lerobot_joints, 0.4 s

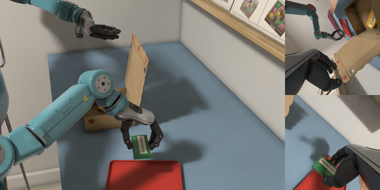R joints 23 41 -20 113 23 -80 39, 498 -311 889, 1 -1 -100, 99 -15 1, 40, tips 15 19 124, 21 75 126, 4 75 125. L joints 64 60 -77 117 2 0 -15, 528 108 1055, 93 -34 -17, 33 94 -5, 27, tips 15 -26 124, 21 -68 125, 4 -68 125. Torso joints 327. Base. Camera 291 -1071 1475, 24 84 -48, 96 -27 0
{"right_j1.pos": 22.8, "right_j2.pos": 41.5, "right_j3.pos": -20.2, "right_j4.pos": 113.3, "right_j5.pos": 23.2, "right_j6.pos": -79.9, "right_j7.pos": 38.7, "right_grip.pos": 42, "right_thumb_x.pos": 14.9, "right_thumb_y.pos": 19.5, "right_thumb_z.pos": 124.3, "right_index_x.pos": 21.2, "right_index_y.pos": 74.6, "right_index_z.pos": 125.5, "right_middle_x.pos": 4.2, "right_middle_y.pos": 74.9, "right_middle_z.pos": 125.2, "left_j1.pos": 63.9, "left_j2.pos": 60.0, "left_j3.pos": -76.8, "left_j4.pos": 117.4, "left_j5.pos": 2.0, "left_j6.pos": 0.5, "left_j7.pos": -15.1, "left_grip.pos": 28, "left_thumb_x.pos": 15.3, "left_thumb_y.pos": -25.5, "left_thumb_z.pos": 124.2, "left_index_x.pos": 20.8, "left_index_y.pos": -67.8, "left_index_z.pos": 125.3, "left_middle_x.pos": 4.2, "left_middle_y.pos": -67.9, "left_middle_z.pos": 125.3, "t1.pos": 326.9, "forward.pos": 0.0, "left.pos": 0.0, "turn_left.pos": 0.0}

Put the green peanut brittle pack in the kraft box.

{"right_j1.pos": 23.5, "right_j2.pos": 38.1, "right_j3.pos": -27.3, "right_j4.pos": 122.8, "right_j5.pos": 23.6, "right_j6.pos": -83.6, "right_j7.pos": 34.8, "right_grip.pos": 26, "right_thumb_x.pos": 16.3, "right_thumb_y.pos": 31.7, "right_thumb_z.pos": 121.9, "right_index_x.pos": 20.9, "right_index_y.pos": 66.3, "right_index_z.pos": 124.3, "right_middle_x.pos": 4.4, "right_middle_y.pos": 70.8, "right_middle_z.pos": 124.8, "left_j1.pos": 63.6, "left_j2.pos": 60.0, "left_j3.pos": -76.6, "left_j4.pos": 117.4, "left_j5.pos": 1.9, "left_j6.pos": 0.5, "left_j7.pos": -15.1, "left_grip.pos": 29, "left_thumb_x.pos": 14.9, "left_thumb_y.pos": -25.7, "left_thumb_z.pos": 124.6, "left_index_x.pos": 20.7, "left_index_y.pos": -67.9, "left_index_z.pos": 125.2, "left_middle_x.pos": 4.2, "left_middle_y.pos": -67.9, "left_middle_z.pos": 125.3, "t1.pos": 326.9, "forward.pos": 0.0, "left.pos": 0.1, "turn_left.pos": 0.0}
